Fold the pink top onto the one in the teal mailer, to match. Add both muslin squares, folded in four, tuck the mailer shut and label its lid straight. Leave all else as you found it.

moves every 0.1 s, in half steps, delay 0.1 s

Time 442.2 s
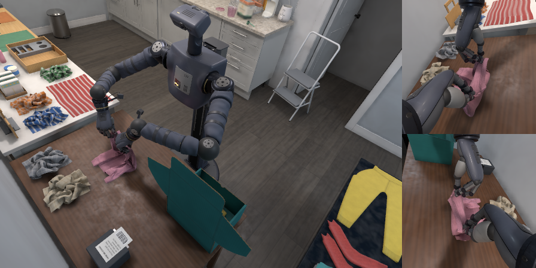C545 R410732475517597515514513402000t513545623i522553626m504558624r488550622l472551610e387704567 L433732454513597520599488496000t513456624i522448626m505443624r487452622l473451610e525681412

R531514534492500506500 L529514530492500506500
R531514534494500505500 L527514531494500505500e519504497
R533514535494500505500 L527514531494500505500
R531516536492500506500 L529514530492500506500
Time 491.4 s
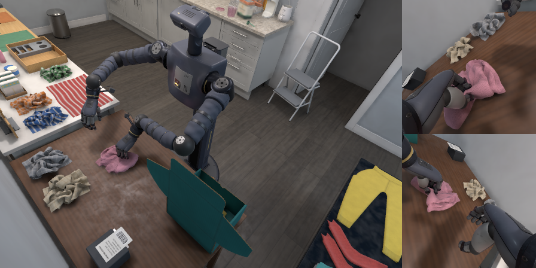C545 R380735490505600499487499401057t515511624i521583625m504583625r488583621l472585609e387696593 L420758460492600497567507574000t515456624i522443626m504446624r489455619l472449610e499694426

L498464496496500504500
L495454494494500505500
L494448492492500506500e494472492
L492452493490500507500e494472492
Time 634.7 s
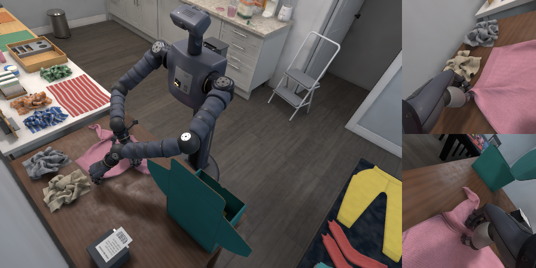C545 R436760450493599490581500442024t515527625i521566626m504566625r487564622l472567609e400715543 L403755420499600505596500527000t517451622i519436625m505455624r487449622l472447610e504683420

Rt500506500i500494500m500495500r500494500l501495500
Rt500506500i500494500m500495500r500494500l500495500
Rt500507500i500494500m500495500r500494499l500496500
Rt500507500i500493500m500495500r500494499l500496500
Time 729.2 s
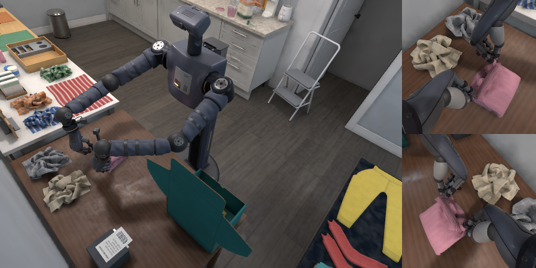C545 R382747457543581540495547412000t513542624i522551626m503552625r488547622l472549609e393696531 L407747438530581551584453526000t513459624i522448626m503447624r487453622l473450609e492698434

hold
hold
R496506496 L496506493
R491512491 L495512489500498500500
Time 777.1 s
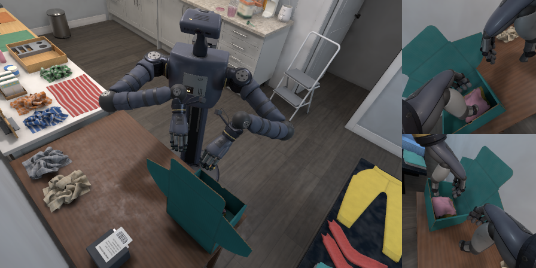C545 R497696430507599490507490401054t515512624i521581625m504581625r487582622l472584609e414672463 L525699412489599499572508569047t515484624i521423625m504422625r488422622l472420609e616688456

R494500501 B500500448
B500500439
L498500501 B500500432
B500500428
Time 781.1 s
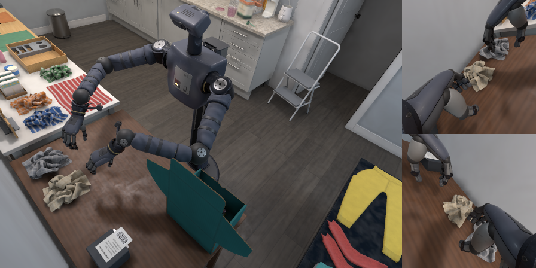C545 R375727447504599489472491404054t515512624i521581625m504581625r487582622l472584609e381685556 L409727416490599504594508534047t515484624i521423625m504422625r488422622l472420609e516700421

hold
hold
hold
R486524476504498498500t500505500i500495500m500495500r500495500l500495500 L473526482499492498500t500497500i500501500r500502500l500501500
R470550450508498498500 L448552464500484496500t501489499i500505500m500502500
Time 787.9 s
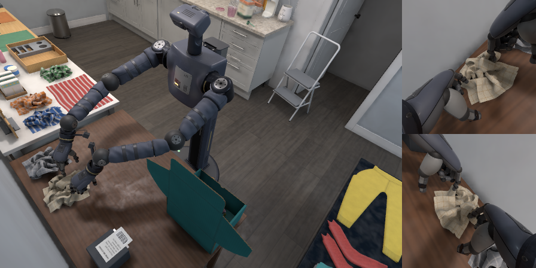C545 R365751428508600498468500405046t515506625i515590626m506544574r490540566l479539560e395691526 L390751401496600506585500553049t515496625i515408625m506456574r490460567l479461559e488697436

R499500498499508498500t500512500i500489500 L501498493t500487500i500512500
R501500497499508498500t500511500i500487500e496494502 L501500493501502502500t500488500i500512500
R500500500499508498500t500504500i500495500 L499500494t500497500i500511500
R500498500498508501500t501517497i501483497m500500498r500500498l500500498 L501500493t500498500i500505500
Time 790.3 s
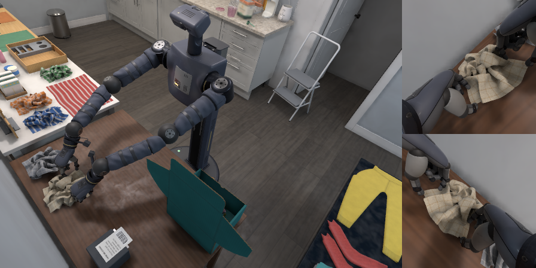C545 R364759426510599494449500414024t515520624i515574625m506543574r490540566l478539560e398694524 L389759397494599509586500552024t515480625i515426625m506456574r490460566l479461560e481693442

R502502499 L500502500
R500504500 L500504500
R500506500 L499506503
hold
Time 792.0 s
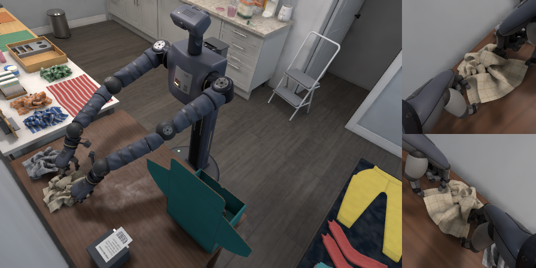C545 R365760426510599493448499415024t515519624i515574626m506543574r490540566l478539560e398695523 L389760397494599508586501552024t515480624i515426625m506456574r490460566l479461560e478691444

Ri500501500
Lt500500501
Rt500502500i500497500 Lt500499501i500501501
Rt500505500i500495500 Lt500496500i499504500
L503508501t500495500
Rt500504500i500494500 Li500506500
Rt500504500i500494500 Lt500496500
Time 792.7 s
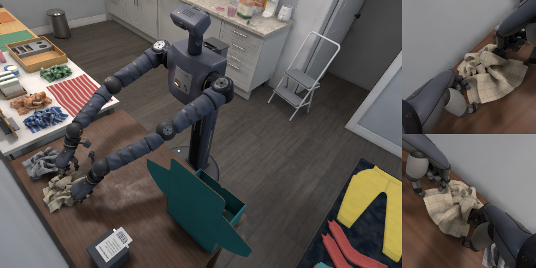C545 R365760426510599493448499415019t515524624i515571626m506543574r490540566l478539560e398694523 L389760397494599508586501551020t515477624i515428625m506456574r490460566l479461560e479692443

Ri500494500 Lt500496500i500505500
Rt500504500i501493500 Lt500496500i500506500
Rt500504500i501493500 Lt500496500i500507500
Rt500504500i501493499 Lt500496500
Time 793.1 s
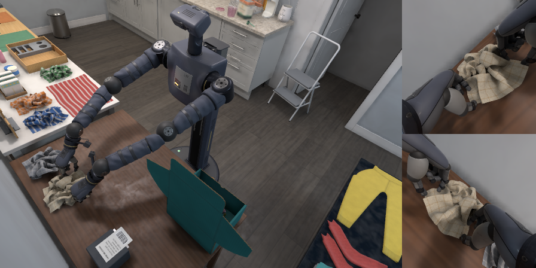C545 R365760426510599493448499415013t515527624i515567626m506543574r490540566l478539560e398694523 L388760397494599508586501551014t515473624i515432626m506456574r490460566l479461560e479692443

Rt500504500i501493499 Lt500496500i501507499
Rt499504500i500494500 Lt500496500i501507499
Rt500504500 Lt500496500i501507500
Rt499505500i500495500 Lt500496500
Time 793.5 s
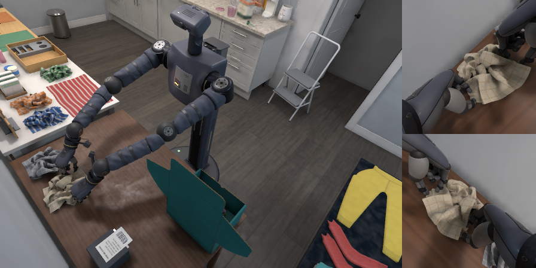C545 R365760426510599493448500415005t515531624i516559625m506543574r490540566l478539560e398694523 L389760397494599508586501551006t515469624i516439625m506456574r490460566l479461560e479692443

Rt500505500i501494500 Lt500496500i501505500
Rt500505500i501494499 Lt500496500i501506500
Rt500505500i501493499 Lt500496500i501506499
Rt500505500i501494498 L503510501t500495500i501507499
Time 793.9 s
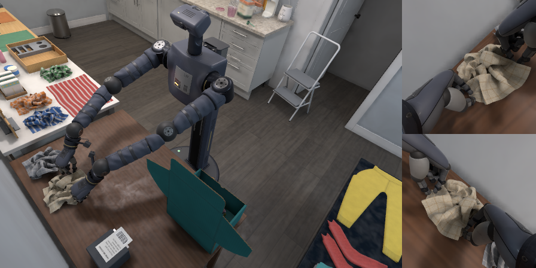C545 R365760426510599493448500415000t515537625i517552626m506543574r490540566l478539560e398694523 L389760397494599508586501551000t515463624i517445626m506456574r490460566l479461560e479692443

Rt500506500 Lt500495500i501507498
Rt500502500 Lt500496499
Rt501515495i502488496m500500499r500500499 Lt502480492i504523490m500500498r500500498l500500498
Rt503530486i505473487m500500497r500500497l501500497 Lt504465482i507537479m500500497r500500497
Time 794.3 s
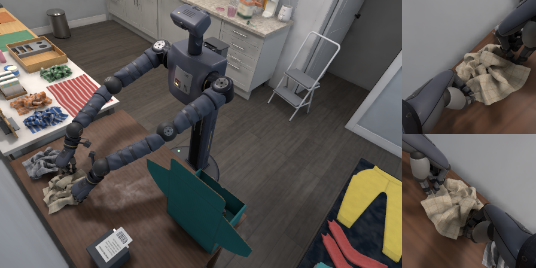C545 R365760426510599493448500415000t515538626i517551625m506543574r490540566l478539560e398694523 L389760397494599509586501551000t515462625i517447626m506456574r490460566l479461560e479692443

Rt506543475i509461474 Lt506458475i510543471m500500497r500500497l501500497
Rt507542474i509460472m500500497r500500497 Lm500500497r500500497l501499497
Rt508541475m500500497r500500497l501500498 Lm500500497r500500497
Rm500500497l501500498 L502510499t511462477i509540472m500500497r500500497l501499498
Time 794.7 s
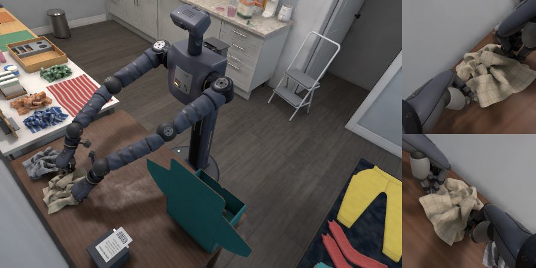C545 R365760426510599494448500415000t510544623i517548625m506543571r490540563l479539557e399694523 L389760397494599509586501551000t510458623i517451625m506456571r490460563l479461556e479692443

R497502499t511527484i505480484m500500497r500500497l500500498 Lm500500497r500500497l500500498
Rt511524486i503489491m500500497r500500497l500500498 Lm500500497l500500498
R499504498m500500498l500500498 L504508500m500500497r500499497l500500498
Ri503488490m500500498r500501498l500501498 Lm500500497l500499498
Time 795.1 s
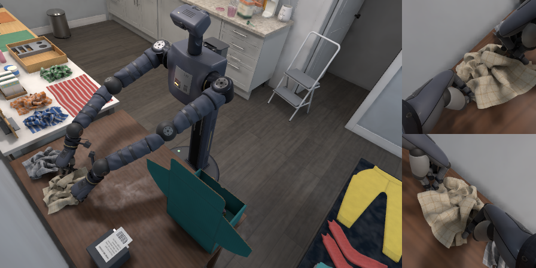C545 R365761426510599494448500415000t508558617i521526613m506547569r490540560l479539554e399695523 L389760397494599509586501551000t510458623i517451625m506456567r490460559l479460554e478692444

R500504500t510523486i503487489r500501498l500501498 Lm500500497
R500502500m500499499 Lm500499498r499499499
Rt509520487r500501499l500501499 L503510501l500499499
R499502498t509520487l500501499 Lm500499499r500499499
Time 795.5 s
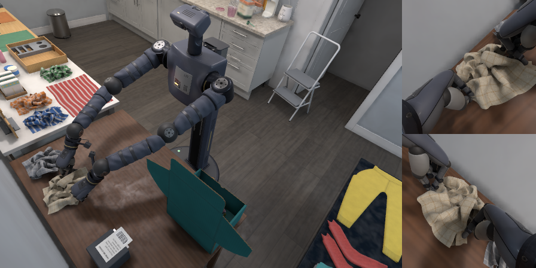C545 R365762427510599494448500415000t510561616i521527614m506550569r490540557l479541552e399695523 L389760397494599509586501551000t509457623i517451625m506455563r490459557l479459552e480693443

R499504498m500498499r499501499 Lr500499499
Rt508519488r499501499 L504508500
R500504500r499502499 L505508502r500499499
hold
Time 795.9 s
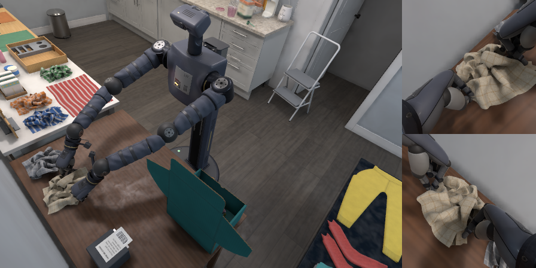C545 R365762426510599494448500415000t510562615i521527614m506551569r490542556l478541551e399695523 L389760397494599509586501551000t509457623i517451625m506455563r490458556l478458551e481694442

R500504500
L503510501
R500506500t508518489
hold
hold
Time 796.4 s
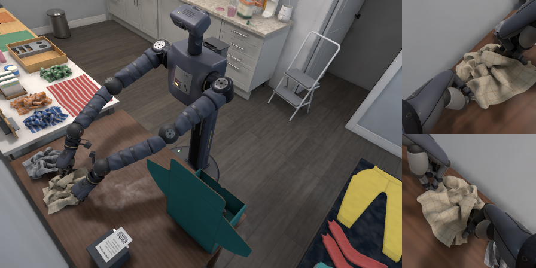C545 R365762427510599493448500415000t511563615i521526613m506551569r490543556l478542551e399695523 L389760397494599508586501551000t509457623i517451625m506455563r490457556l478458551e481694442

R498490501 L504498500
R497476504 L507488501
R497464504t508518488i503488490 L509478500502500499500
R499462507500498500500 L511470504502500499500t510483491i502511492r499499500
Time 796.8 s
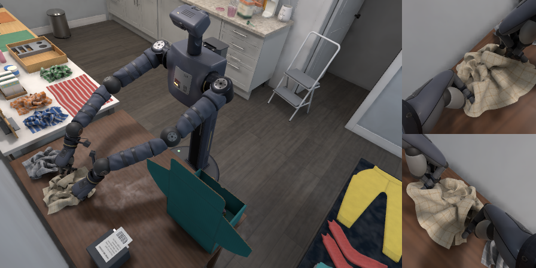C545 R364758427510599494448500415000t510563616i521526613m506551569r490543556l478542551e396694525 L390758397495599509586500552000t509441614i522476611m506453562r490457556l478458551e485696439

R500462513500496500500 L514466506t508494499i499498502m500501500r499499499l500499499
R501466520500496500500i503487489 L519466511t508492498i500501500m500502500
R502466521500496500500 L522466512t509488494i502507495l501500500
R501468520500496500500t504480509i495524511 L522468512t508483490i502510491r500500501l500501501
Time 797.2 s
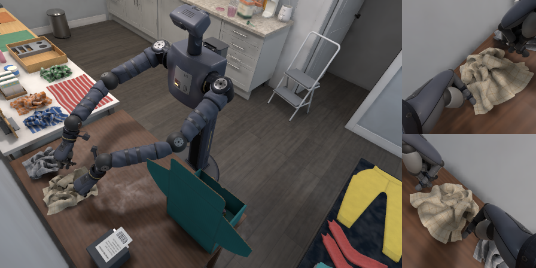C545 R364750431510599494450500413000t511563615i521527614m506551569r490543556l478542551e392692532 L394751399495599509586500552000t511442616i521472615m506453563r490457555l478457550e493699433

R502478513m501495501r500499504l501499503 L513480509t508482489m500502500
Ri496523511m501495502r500498506l501498505 Lt508482488i503511490
Rt506507496i501498500m500498499r500499502l501500502 Lt507488494i501503498m500501499r500499498l500499498
Rt506502499i501502502m500500497r500501497l500501498 Lt505496498i500495504m500500498
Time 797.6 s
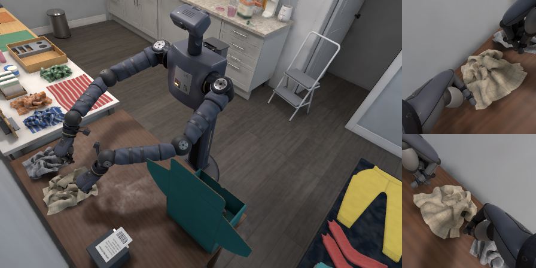C545 R365748432510599494451500413000t508552620i519539621m506546570r490541560l479540555e390691534 L396748401495599510586499552000t511440615i522476611m506452563r490457556l477458551e496700431

Rt505490504i499512505m500500497r500501497l500501498 Lt504504502i498489507m500499498r500499498
Ri500513504m500498499r500500501l500499501 Lt503510505i498483510r500499498l500499498
Rm500497502r500499505l501499504 L500498500t502516506i498478511m501501499r500499499l500499500
R503498501t505494503m500497504r500499506l501499505 Lm501503500r500501502l501501502
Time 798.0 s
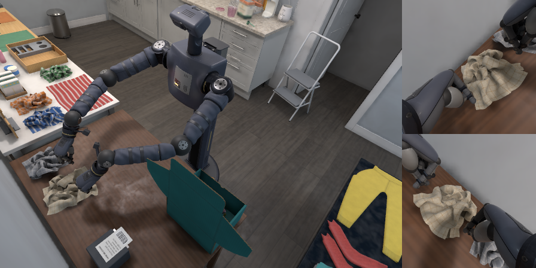C545 R365748432510599494451500413000t508548622i519543623m506545568r490542560l478540554e390691534 L396748400495599510586499552000t510446618i520466618m506452563r490456554l477457548e496700431

Rm500499504r500499505 Lt503512504i500485507m500504502r500502504l502502504
R500500500i500509503m500500504l500499503 Li501491504m500503504r500502505l502502504
Rr500499502 Lm500502504l501501504
Rt504495501 Lt503512503i500489504m500501510r500502509l500502508
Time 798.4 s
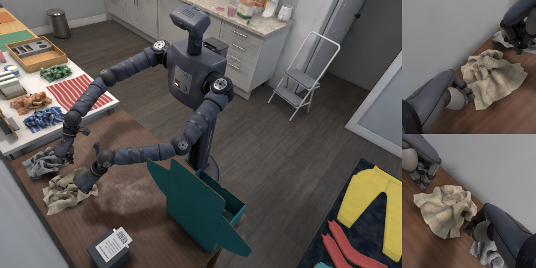C545 R365748432510599494451500413000t508547623i519544623m506544573r490541565l479539559e390691534 L396748400495599510586499552000t509452619i520458622m506456565r490458558l479459552e496700431

R501498502500498500500i501508502 L503498501t502517503i500483505m500500506r500501505l500501504
R502492508501492502500t504490502i501512503 L508490503497502499500t502523503i499474505m500500506
R503486514502486504500t504482503i500520504 L515482504496506497500t502519501i498478501r500500502l500500502
R502482517503484505500t503478501i499526502 L519480506496508497500t502511501l500500502
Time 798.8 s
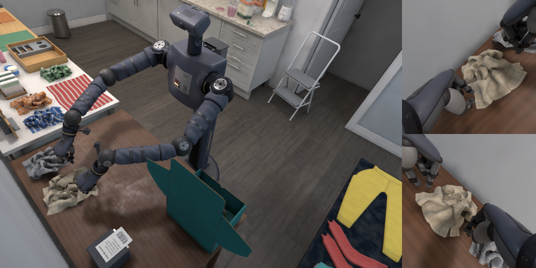C545 R365747433509599495455500411000t509542623i520547625m506544574r490540566l478539559e389691535 L397747401495600508586500551007t511471623i519440628m506456573r490459564l478460557e497700431

R504484516503486505500t502484500i498521500m500500501 L519480506496508497500i499492498
R503490510502490504500i498511498 L513488503497504499500i498498499l501501501
Rt502497500 Lt501499501i498501499
Ri499500499
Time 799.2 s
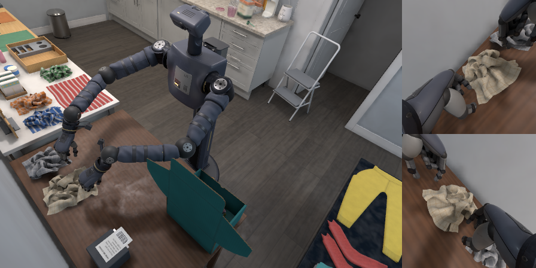C545 R365744436507600497463500407019t512523624i518571626m506544574r490540566l478539559e388689538 L400744401497600506588500547021t513478623i517428627m506456574r490460566l479461560e501700428

Ri499500499
Rt501501500i499500500 Lt501499500
Ri499500500 Lt501503501i499495501m500500504r500500501
Lt501514502i500485501m499498519r500502512l501502505
Rt501500500i498499500 Lt501526501i502473500m498478542r498488541l500499525
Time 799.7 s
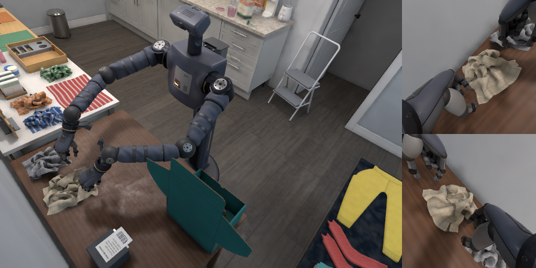C545 R365744436507600497463500407019t514523624i516571625m506544575r490540566l478539559e388689538 L400744401497600506588500547022t514479625i516427627m506457577r490460567l479461560e501700428

Rt501500500i499499500 Lt501530498i503472497m496445544r497454553l496476545
Lt501522497i505480497m499447529r497438540l491442539
Lm500462509r499451515l492440517
Lm501482500r500474500l497462498
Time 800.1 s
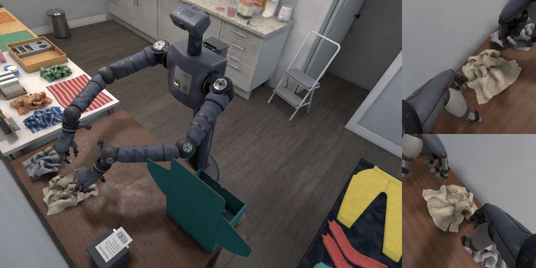C545 R365744436507600497463500407019t515523624i515570625m506544575r490540566l478539559e388689538 L400744401497600506588500547089t515508624i519397625m503411625r487422622l476438607e501700428

Lr500488498l500484494
Ll501493496
Rt500496501i500505501m500500504r500500501 Lm500499500
Rt500486502i500514502m499505522r500498512l501499504 Ll500497498
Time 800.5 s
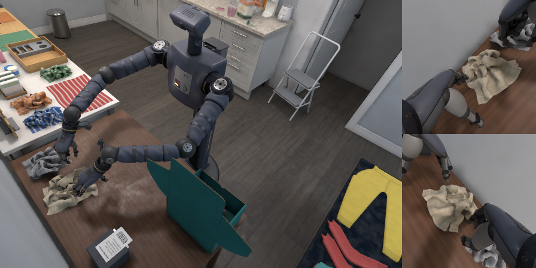C545 R365744436507600497463500407019t515523624i515570625m506544575r490540566l478539559e388689538 L400744401497600506588500547096t515512623i521394624m504394625r487394621l472398604e501700428

Rt500474501i502527501m498528543r498512541l501501526
Rt500470498i503528498m497551543r496540554l497524546
Rt501478497i506520497m499551527r497565540l491557540
Rm500532508r499549516l492562516
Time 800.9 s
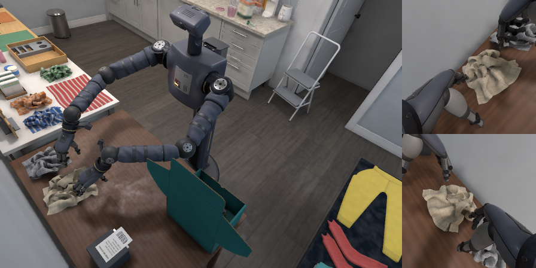C545 R365744436507600497463500407068t515499626i517596627m504568618r488550607l479540587e388689538 L400744401497600506588500547096t515512623i521394624m504394625r487393621l473398604e501700428

Rt500496499m501518501r501525500l497539498
Rm500509499r501512498l500517494
Rt500503501i500496501m500496499r500500499l501485504 L500500500t500496501i500504501m500504500r501505500l499505502
R499502498501500502500t500511502i500488501m500489500r500490499l501491504 L500504500499502498500t500489501i500512501m500512500r501513500l500511505
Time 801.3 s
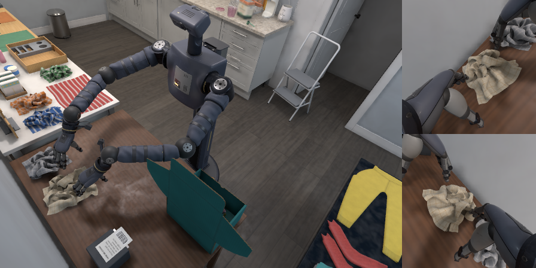C545 R365744436507600497463500407096t515488623i521605625m504605626r487601622l472602604e388689538 L400744401497600506588500547096t515512623i521394624m504394625r487393621l473398604e501700428

R500506496t500511501m500488500r500489500l501493503 L497508499497504499500t500488501i500512501m500512500r500513500l500512505
R502508495502502504500t500512500i500492499m500488500r500489500l500494501 L496508497497504499500t499487500i500512500m500512500r500512500l500513502
R502510495t500509499i500492499m500488500r500488500l500492501 L497510499497504499500t499488500i500512500m500512500r500512500l500510500
R501510493502500504500t500510500i500490500m500488500r500488500 L497508499498506501500t500487500i500512500m500512500r500512500l500504499
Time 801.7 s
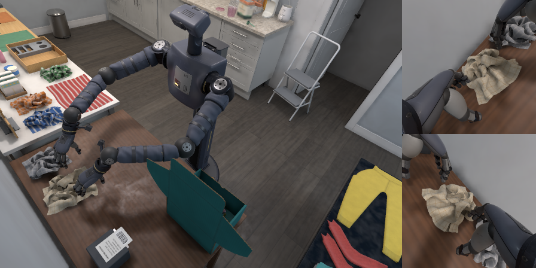C545 R365745435505600498462500407073t515502625i521591626m504589625r487590622l473587609e388690536 L399745401498600505589500545073t515497624i521410625m504408625r488409621l473416610e500700429

R499510494t500512500i500489500m500494500r500494500l500496500 L497510499498506501500t500488500i500511500m500512500r500511500l499502499
R502508495502500504500t500510500i500496500m500495500r500495500l500496500 L497508499499504498500t500494500i500502500m500501500r500504500l500499500
R502508495502500504500t500503500i500495500m500496500 L497510499499504498500t501481497i500509499m500504499r500503500l500501500
R502508495t500503500 L497508499497504499500t500501500i500501500m500501500
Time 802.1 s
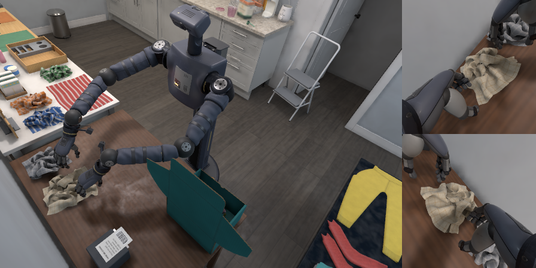C545 R365747434503600500462501407051t515514624i521581626m504580625r487580622l472581609e390690534 L399747401499600504591500541050t515485624i521420625m504419625r488421621l473419609e499700430

R499508494500500504500t500508499i500494499 L499510498497504499500t501487498i500510499m500507499
R499508494t500502500i500499500 L497508499497504499500t500507501i500498500m500502500l500501500
R502508495502500504500 L496508497498506501500
R502510495 L496508497498506501500m500499501
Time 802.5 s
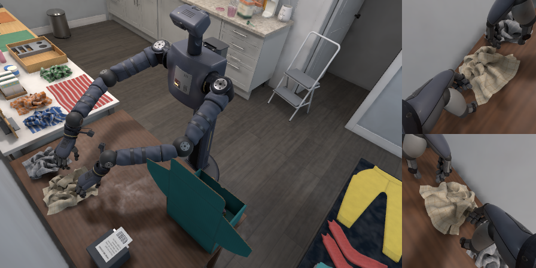C545 R365749432500600500462500407044t515518624i521577625m504577625r487578622l472580609e391691532 L398749400499600502592500538038t516478624i521426625m504423625r488422621l473420609e498700430

R502510495502500504500 L497510499499504498500
R500512496e504496491 L498514501499502498500
R501516497501502502500 L497516499498502501500
R500518496501502502500 L499518498
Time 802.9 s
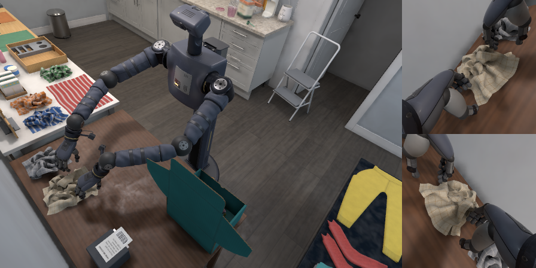C545 R365752431498600501462500407046t515517624i521578626m504577625r487578622l472580609e392690530 L398752400500600501593500536046t515483624i521423625m504422626r488422621l473420609e496700432

R501520497501500502500 L499518498
R500518496 L499518498497502499500
R500518496500500504500 L500520500
R501518497 L498518501
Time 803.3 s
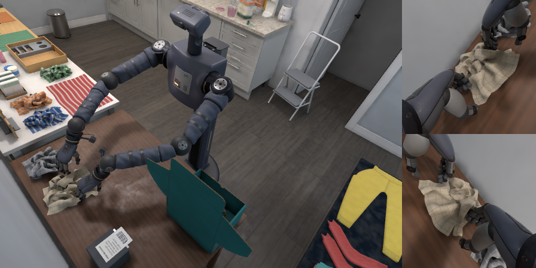C545 R365755431497600502462501408046t515516624i521578626m504577625r487578622l472580609e393692529 L397756399500600500594500535046t515483624i521423625m504423626r488422621l473420609e496701433

R503516496501500502500 L497516499
R501510497 L499510498
L500504500
hold
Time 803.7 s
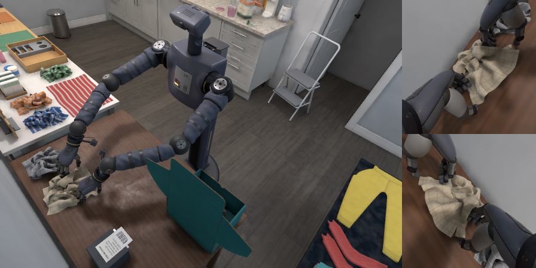C545 R365759430495600502462500408046t515516624i521578626m504577625r487578622l472580609e395693527 L397759399500600500594500534046t515483624i521423625m504423626r488422621l473420609e494702434

hold
hold
R500502500 L500502500
R500504500 L500506500
R500504500 L500506500
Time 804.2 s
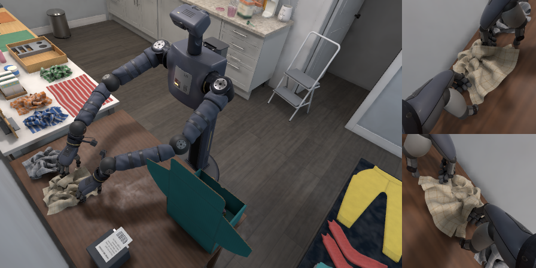C545 R365759430495600502462500408046t515516624i521578626m504577625r487578622l472580609e395693527 L397760399500600500594500534046t515483624i521423625m504423626r488422621l473420609e494702434

L500506500
R500502500 L500506500
R500504500 L501508502
hold
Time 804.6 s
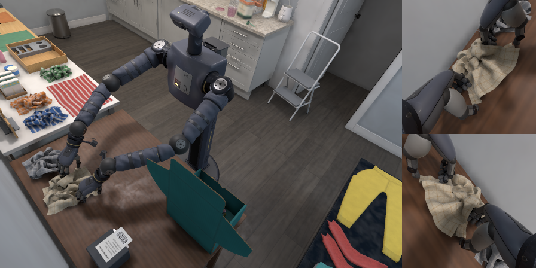C545 R365760430495600502462500408046t515516624i521578626m504577625r487578622l472580609e396694527 L397760399499600500594501534045t515483624i521423625m504423625r488422621l473420609e494702435

R500502500 L503508501
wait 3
R500502500 Lt500501500
R498504501
R498506501
hold
R500508500i500499500 L500510500
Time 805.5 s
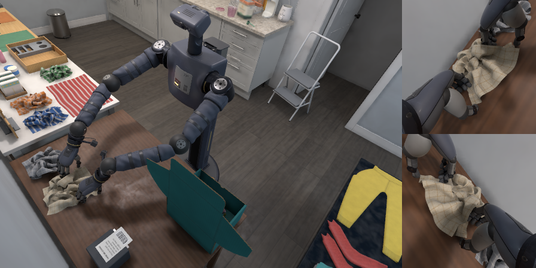C545 R365760430495600502462500408046t515516624i521577626m504577625r487578622l472580609e396694527 L397760399499600500594501534045t515483624i521423625m504423625r488422621l473420609e494702435

hold
hold
Rt500504500i500495500m500496500r500496500l500496500 L503510501t500497500i500503500m500504500r500504500l500505500
Rt500505500m500495500r500495500l500495500 Lt500495500i500504500m500505500r500505500l500506500
R498508501i500495500m500495500r500495500l500495500 Li500504500r500505500l500506500
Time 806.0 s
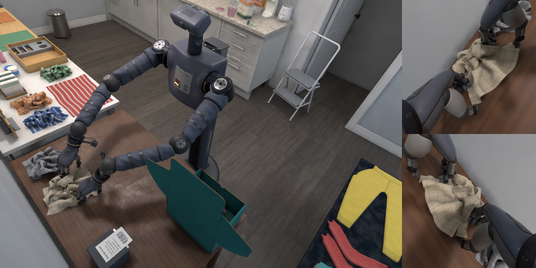C545 R365760430495600501462500408045t515517625i521577626m504576625r487577622l472579609e396694527 L397760399499600500594501534045t515483624i521423625m504424625r488423621l473421609e494702435

Rt500505500i500494500m500495500r500495500l500495500 Li500504500m500504500r500505500l500505500
Rt500504500i500494500m500495500r500495500l500495500 Lt500496500i500504500m500504500r500505500l500505500
Rt500504500i500494500m500495500r500495500l500495500 Lt500495500i500504500m500504500r500505500l500505500
Rt500505500i500493500m500495500r500495500l500495500 Lt501500500i500504500m500504500r500505500l500505500
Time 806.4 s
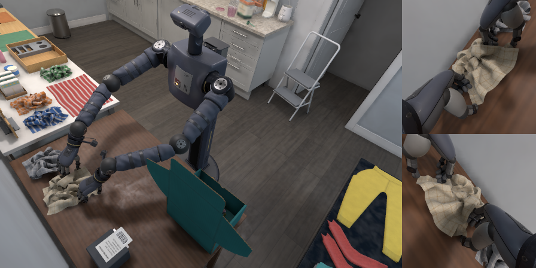C545 R365760430495600501462499408033t515523625i521573626m504569625r487570622l472571609e396694527 L397760400499600500594501534037t515482624i521429625m504430625r488430621l472430609e494702435

Rt500505500i500493500m500495500r500495500l500495500 Li500504500m500504500r500505500l500505500
Rt500505500i500492499m500495500r500495500l500495500 Li500504500m500504500r500505500l500505500
Rt500505500i500491499m500495500r500495500l500495500 Li500504500m500504500r500505500l500505500
Rt500505500i500492499m500495500r500495500l500495500 Lt500499500i500504500m500504500r500505500l500505500
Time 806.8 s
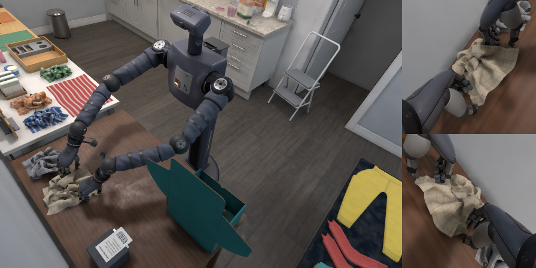C545 R365760430495600501462499408021t515529625i521566626m504563625r487563622l472565609e396694527 L397760400499600500594501534033t515483624i521433625m504435625r488436622l472436609e494702435

R501510502t500505500i500494500m500495500r500494500l500495500 Li500504500m500504500r500505500l500505500
Rt500506500i500495500m500495500r500494500l501495500 Li500504500m500504500r500505500l500505500
Rt500506500i500495500m500495500r500494500l501494500 Li500504500m500504500r500505500l500505500
R498508501t500508499i500494500m500495500r500494500l500495500 Li500504500m500504500r500505500l500505500
